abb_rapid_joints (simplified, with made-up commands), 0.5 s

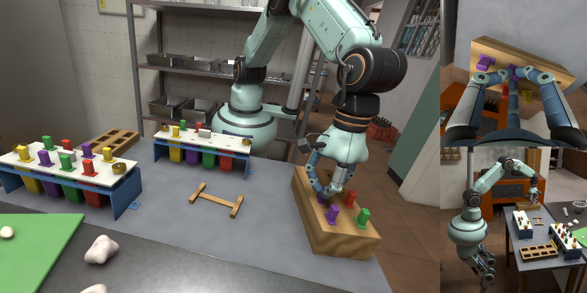R joints -30 39 75 -4 59 -151, 508 302 102, 0 1 -100, -100 -6 0, 8, tips 0 -11 146, 11 6 146, -12 6 146. Torso joints 280. Base. Camera 947 177 383, -86 -24 -45, -31 95 8
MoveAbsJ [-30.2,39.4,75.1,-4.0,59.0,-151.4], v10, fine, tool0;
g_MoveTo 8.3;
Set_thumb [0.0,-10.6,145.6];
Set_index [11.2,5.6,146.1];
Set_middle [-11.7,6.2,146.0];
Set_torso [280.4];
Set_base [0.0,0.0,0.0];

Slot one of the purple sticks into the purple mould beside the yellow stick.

MoveAbsJ [-30.4,36.3,72.9,-3.8,64.3,-151.6], v100, fine, tool0;
g_MoveTo 0.0;
Set_thumb [0.0,-0.2,139.9];
Set_index [-3.5,-2.3,137.2];
Set_middle [3.9,-1.2,137.0];
Set_base [-0.1,-0.2,0.0];
